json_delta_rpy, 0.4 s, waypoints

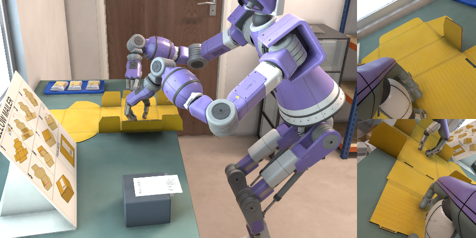R 551 -229 818, 1 5 -100, 20 98 6, 30, tips 15 15 107, 16 77 107, 6 44 75, -10 40 66. L 553 45 840, -10 -16 -98, -99 0 10, 20, tips 15 -29 125, 21 -64 125, 4 -64 125, -13 -65 122. Base. Camera 612 1393 1480, -14 -89 -44, -99 14 2

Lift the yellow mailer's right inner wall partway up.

{"right": {"position": {"x": 1.4, "y": 10.4, "z": 9.7}, "rotation": {"roll": 4.6, "pitch": 0.1, "yaw": 0.3}, "grip": 0.19, "thumb": {"thumb_x": 1.0, "thumb_y": 1.1, "thumb_z": -0.2}, "index": {"index_x": -0.5, "index_y": 0.4, "index_z": 0.8}, "middle": {"middle_x": 0.0, "middle_y": -0.2, "middle_z": -0.2}, "ring": {"ring_x": 0.0, "ring_y": 0.0, "ring_z": -0.7}}, "left": {"position": {"x": -3.7, "y": -1.9, "z": -18.1}, "rotation": {"roll": -0.8, "pitch": 2.0, "yaw": -0.3}, "grip": 0.28, "thumb": {"thumb_x": 0.1, "thumb_y": 0.0, "thumb_z": 0.0}, "index": {"index_x": 0.0, "index_y": 0.2, "index_z": 0.0}, "middle": {"middle_x": -0.4, "middle_y": -14.8, "middle_z": 5.8}, "ring": {"ring_x": 0.1, "ring_y": -9.2, "ring_z": 2.9}}, "base": {"forward": 0.0, "left": 0.1, "turn_left": 0.0}}
